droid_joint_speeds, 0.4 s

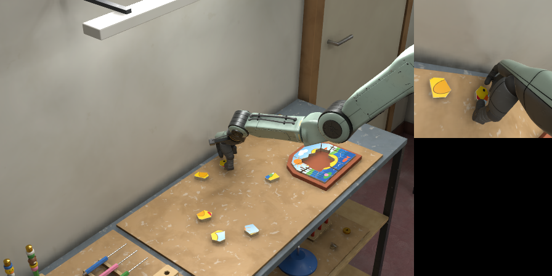R joints -7 32 45 -29 -51 52, 762 27 26, 0 0 -100, 85 -52 0, 29, tips 22 23 128, 22 90 130, 8 52 90, -14 48 80. Torso joints 778. Base. Camera -359 1302 1227, 58 -61 -54, -74 -68 -2

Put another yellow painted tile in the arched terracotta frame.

[0.00, 0.02, -0.10, -0.03, 0.06, 0.05, 0.82, 0.003, 0.013, 0.000, 0.003, -0.018, 0.000, 0.000, 0.000, 0.000, 0.000, 0.000, 0.000, 0.000, 0.000, 0.000, 0.000]
